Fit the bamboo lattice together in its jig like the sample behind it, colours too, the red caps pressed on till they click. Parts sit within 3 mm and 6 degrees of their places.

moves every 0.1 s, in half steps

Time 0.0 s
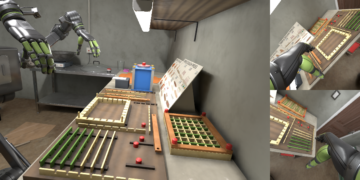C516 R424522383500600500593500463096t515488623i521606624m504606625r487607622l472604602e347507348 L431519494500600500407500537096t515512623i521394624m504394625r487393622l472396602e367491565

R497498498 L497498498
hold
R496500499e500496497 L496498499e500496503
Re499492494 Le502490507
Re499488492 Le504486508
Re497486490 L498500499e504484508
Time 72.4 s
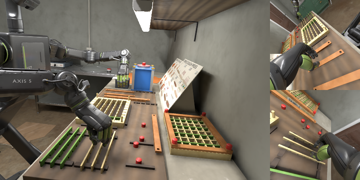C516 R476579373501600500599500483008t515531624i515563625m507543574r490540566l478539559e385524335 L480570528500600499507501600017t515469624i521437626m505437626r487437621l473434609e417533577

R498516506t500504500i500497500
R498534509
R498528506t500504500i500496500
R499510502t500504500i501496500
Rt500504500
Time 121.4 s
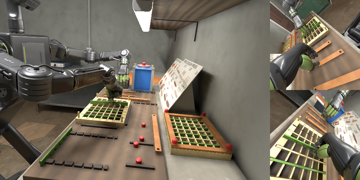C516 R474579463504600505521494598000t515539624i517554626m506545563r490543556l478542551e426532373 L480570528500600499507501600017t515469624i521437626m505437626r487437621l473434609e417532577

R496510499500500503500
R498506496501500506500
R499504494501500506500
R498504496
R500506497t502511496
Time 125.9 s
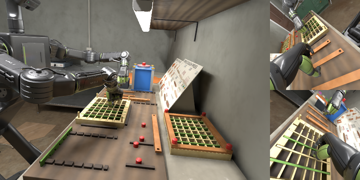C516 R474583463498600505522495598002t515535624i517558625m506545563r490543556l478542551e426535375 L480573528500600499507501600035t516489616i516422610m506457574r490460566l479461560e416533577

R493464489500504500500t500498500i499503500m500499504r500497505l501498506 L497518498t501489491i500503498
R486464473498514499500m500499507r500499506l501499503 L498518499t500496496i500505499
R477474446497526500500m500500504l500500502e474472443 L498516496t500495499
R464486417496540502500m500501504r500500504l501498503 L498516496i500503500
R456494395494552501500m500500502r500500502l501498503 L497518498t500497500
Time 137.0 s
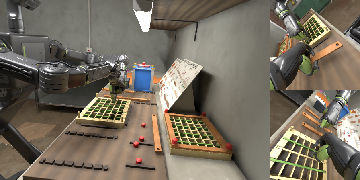C516 R476577478499600500524500597007t515531624i515563625m507543567r490541561l479540555e432532389 L477577513500600500506500600009t518470607i519437608m506455562r490457556l478458551e419536574

R541480443501534498500i500499500r500499504l500499504 L482466417e526494477
R556482427500546500500m500500502r500500502l500500502 L482474419e527498473
R564484413500552500500m500500502 L485488429
R568482408498554499500m500500502r500500501 L487498439498498499500
R569484407498554499500m500500502l500500501 L488508454
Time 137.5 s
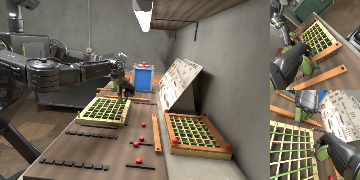C516 R492573458499600501562500578007t515531624i515563625m507543572r490540566l479539559e429527379 L474573493501600500505500600009t518470607i519437608m506455562r490457556l478458551e425536568

R571486408500556500500m500500502e493480479 L491510470
R571488408500556500500m499500502e496478486 L495508483
R569492407498556499500 L498506493
R569494407498556499500
R570498410498556499500
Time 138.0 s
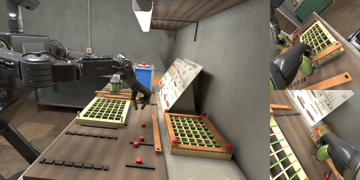C516 R512571432499600501593500536007t515531624i515563625m506543574r490540566l478539560e428523376 L473575489501600499505501600009t518470607i519437608m506455562r490457556l478458551e426538566

R565496416498552499500
R556496424498546499500
R545496441500536497500
R532496457500526497500
R517496475498516499500
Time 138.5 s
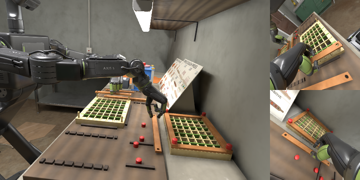C516 R527570414500600501600500497007t515531624i515563625m506543574r490540566l478539560e431522382 L473575489501600499505501600009t518470607i519437608m506455562r490457556l478458551e426538566

R507498488498508499500
hold
R497498498500500500500
hold
R497498500
hold
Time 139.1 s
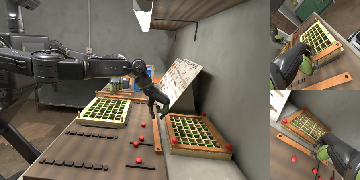C516 R528570412500600501600500493007t515531624i515563625m506543574r490540566l478539560e432521384 L473575489501600499505501600009t518470607i519437608m506455562r490457556l478458551e426538566

hold
hold
Lt501496499
hold
L497496498
hold
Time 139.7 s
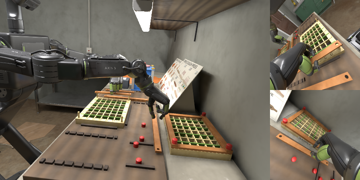C516 R528570412500600501600500494007t515531624i515563625m506543574r490540566l478539560e432521384 L473575488501600499505501600009t519471607i519438608m506455562r490457556l478458551e426538566

R496498499
hold
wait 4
L497498500500504500500
L497498500502508501500
hold
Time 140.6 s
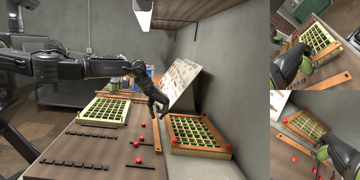C516 R528571412500600501600500494007t515531624i515563625m506543574r490540566l478539560e432522384 L473575489500600500508500600009t519471607i519438608m506455562r490457556l478458551e427538565

L498498499500504500500
hold
hold
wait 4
L498502499
L497504498
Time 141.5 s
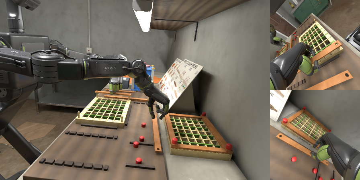C516 R528571412500600501600500494007t515531624i515563625m506543574r490540566l478539560e432522384 L473575489500600500509500600009t519471607i519438608m506455562r490457556l478458551e427538565

L497506498
L497504498
L497502498
L497500498
L497500500t500495497
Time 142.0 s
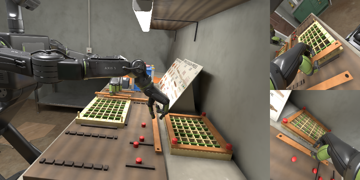C516 R528571412500600501600500494007t515531624i515563625m506543574r490540566l478539560e432522384 L473577488500600500509500600009t519471607i519438608m506455562r490457556l478458551e427539565

L499502502
L499502502
L498502499
hold
hold
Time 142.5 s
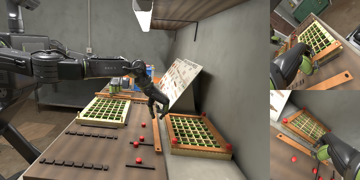C516 R528571412500600501600500494007t515531624i515563625m506543574r490540566l478539560e432522384 L473578488500600500509500600009t519470607i519438608m506455562r490457556l478458551e426539565

hold
L498508499
L497516500
L497518500
L497512500
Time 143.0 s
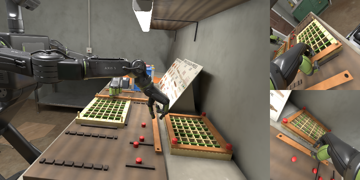C516 R528571412500600501600500494007t515531624i515563625m506543574r490540566l478539560e432522384 L473581489500600500509500600009t519470607i519438608m506455562r490457556l478458551e426541565

L497506498
hold
hold
hold
L497500500t499498499i500504498
L497504500t499500500i500501500
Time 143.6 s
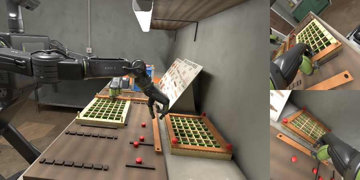C516 R528571412500600501600500494007t515531624i515563625m506543574r490540566l478539560e432522384 L473582488500600500509500600009t518470607i518438608m506455562r490457556l478458551e426541565

L498504499t500502500i500498500
Lt500505502i500496500
L498488499t499508499i499492499m500501503r500501502l500501501
L498476503t499505499m500501506r500503503l501502505
L499470520t499502499r500502506l500501504
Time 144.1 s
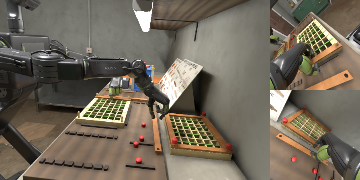C516 R528571412500600501600500494007t515531624i515563625m506543574r490540566l478539560e432522384 L473580489500600499510500600020t517478607i517429608m506456567r490459558l478460554e426541565

L502474542i499499500m500500506r500501504l501502504e486482524
L504486572500498500500t500499500m500500505l501501504e477480535
L505498599m500501505r500500502l501500504
L506504615r500500502
R497496500 L506508620r500500502l500500502
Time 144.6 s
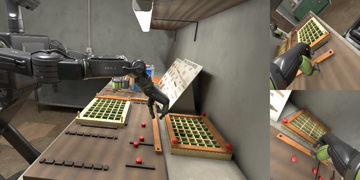C516 R528571412500600501600500494007t515531624i515563625m506543574r490540566l478539560e432522384 L475578514501600499509501600019t517477607i517429608m506457574r490460563l479461559e418537575

L508514621r500500502
L506516620502498501500r500500502
L507516610r500500502
L505514596
L503510577e495490506
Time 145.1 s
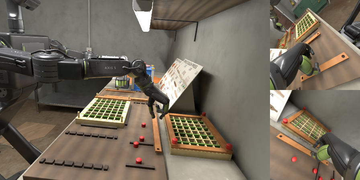C516 R528570412500600501600500494007t515531624i515563625m506543574r490540566l478539560e432521384 L477583544500600499507501600019t517477607i517429608m506457574r490460566l479461560e410535582

L502508555
L499504533
L499500514
L499498504
hold
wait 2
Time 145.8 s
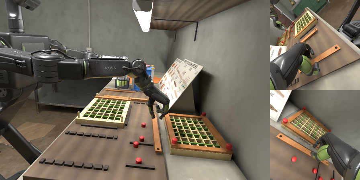C516 R528570412500600501600500494007t515531624i515563625m506543574r490540566l478539560e432521384 L477584551500600500508500600019t517477607i517429608m506457574r490460566l479461560e409534582

hold
hold
L498518496t500495500i501505500
L498534496
L500528497i501505500
L498512499i500505500
